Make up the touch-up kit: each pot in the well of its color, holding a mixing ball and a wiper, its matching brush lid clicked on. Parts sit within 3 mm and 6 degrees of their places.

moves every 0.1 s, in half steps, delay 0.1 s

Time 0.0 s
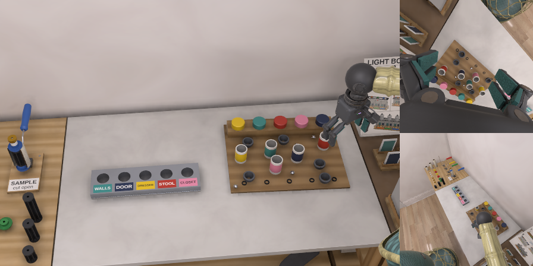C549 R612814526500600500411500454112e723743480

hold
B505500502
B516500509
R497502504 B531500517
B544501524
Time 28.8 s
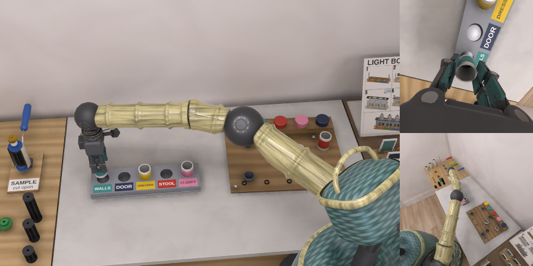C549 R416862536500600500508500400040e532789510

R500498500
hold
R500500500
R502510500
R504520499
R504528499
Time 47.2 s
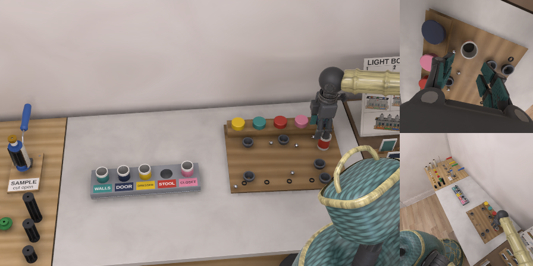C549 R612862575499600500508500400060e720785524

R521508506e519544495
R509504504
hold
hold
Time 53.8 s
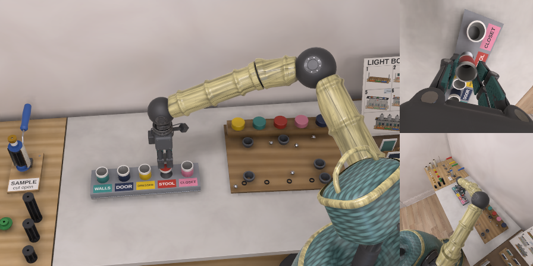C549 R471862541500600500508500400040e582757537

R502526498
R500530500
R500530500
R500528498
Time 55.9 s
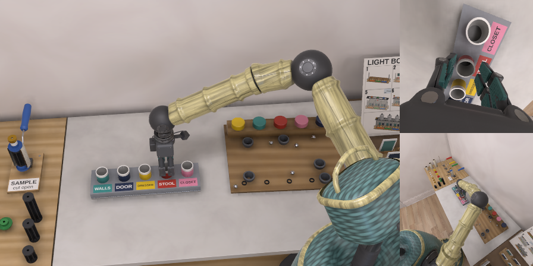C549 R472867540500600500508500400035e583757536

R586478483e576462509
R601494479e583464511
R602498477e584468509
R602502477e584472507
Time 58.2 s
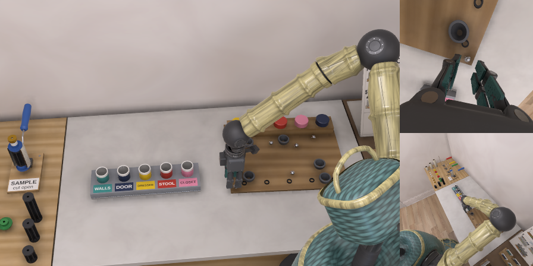C549 R528876529500600500508500400035e624747542

R496536501
R498530500
R500518500
R500508498
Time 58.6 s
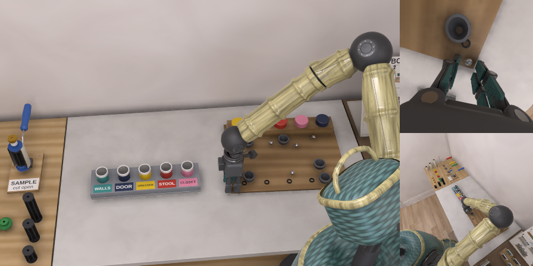C549 R528883529500600500508500400035e620749543

hold
hold
R500500500500500500478
hold
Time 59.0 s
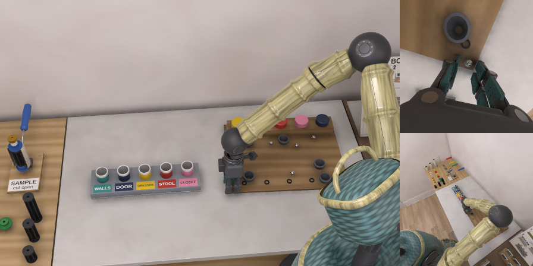C549 R528884529500600500508500400035e620749543

hold
R498500500
hold
hold
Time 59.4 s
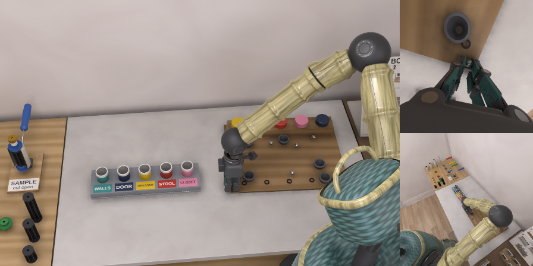C549 R527884529500600500508500400015e619749543

R500500498500500500497
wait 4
R500488500
R498470500e516494499
R488444500
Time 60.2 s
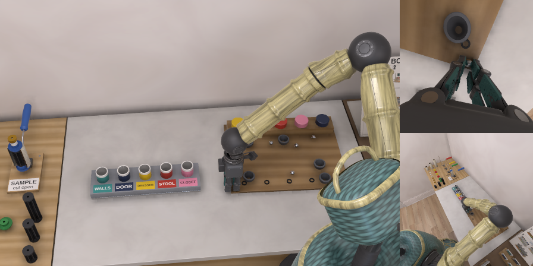C549 R527882529500600500508500400015e621748543

R475426502
R447424503e489478484
R422434504e462490487
R405454507e435498488
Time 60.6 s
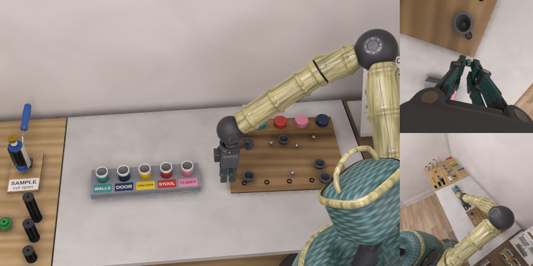C549 R519867529500600500508500400015e619744539

R395470508e421506490
R391486505e410516492
R389496505e408524492
R389498507e407528487
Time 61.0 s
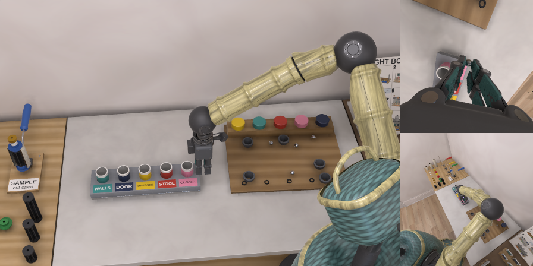C549 R497861531501600500508500400015e600747537

R389500507e409530486
R389500507e409534484
R391502507e410536480
R391502507e411540476
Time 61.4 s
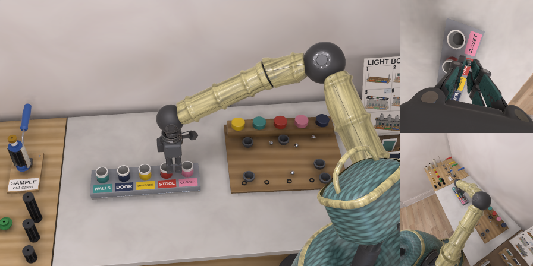C549 R473861532501600499508499400015e580754533

R389500507e411544474
R391500507e412546470
R389500507e409550463
R389502509e410556458
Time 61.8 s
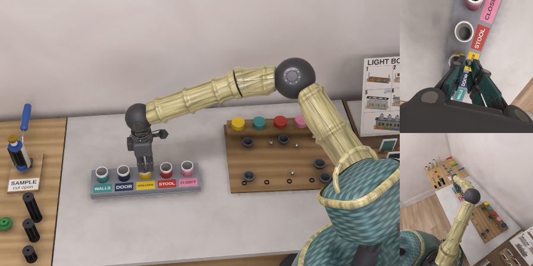C549 R449861533501600499508499400015e559765527

R391502509e407564453
R395500508e408568447
R401500507e411570439
R418502506e423566442
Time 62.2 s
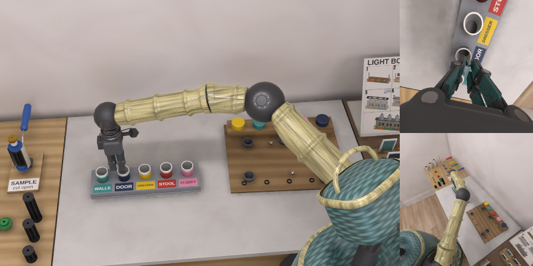C549 R426861535501600499508498400015e539780515

R434502505
R455500504
R473500503
R489500504
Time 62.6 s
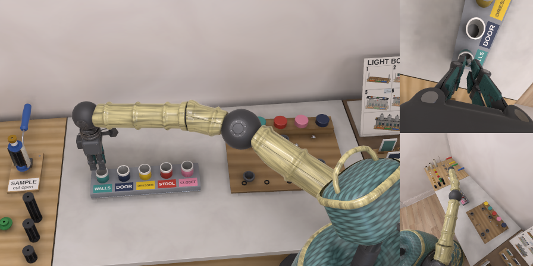C549 R413861535501600499508499400015e528791505

hold
hold
R500498500502500500500
hold
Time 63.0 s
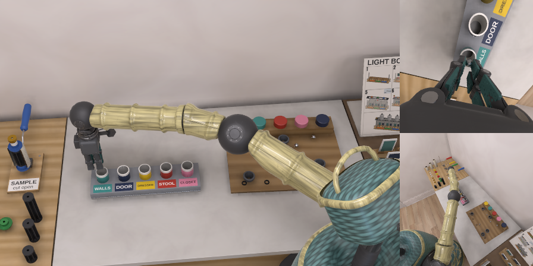C549 R412861536500600500508500400015e528791505

hold
hold
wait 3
R502500500
hold
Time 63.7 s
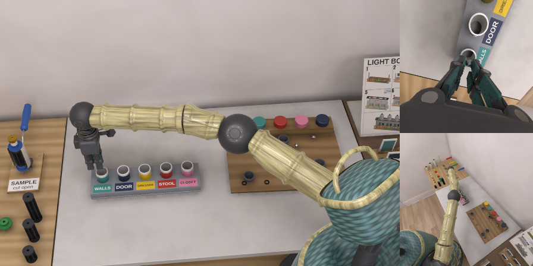C549 R412861536500600500508500400015e528791505

R500500500
hold
R500502498
R500508498
R502518500
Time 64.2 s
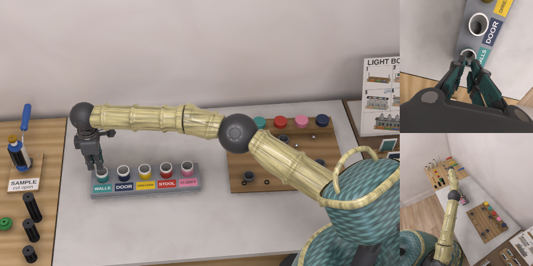C549 R412862536500600500508500400015e528791505

R502528500
R502530500
R500524498
R500516500
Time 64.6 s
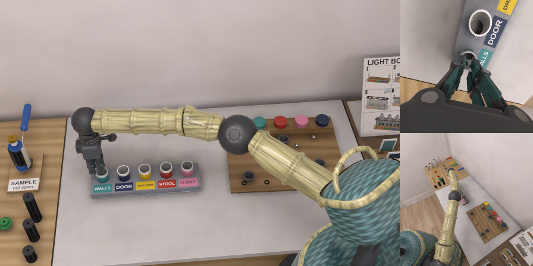C549 R413868536500600500508500400015e528793506

hold
R500502500500500500519
hold
hold
hold
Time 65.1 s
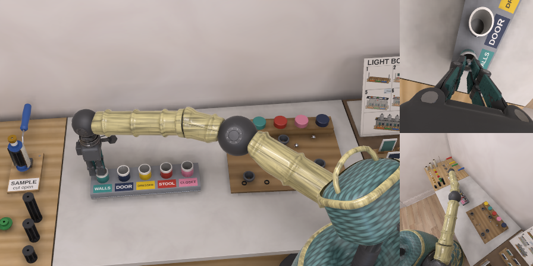C549 R412869536500600500508500400015e528794506

hold
hold
hold
hold
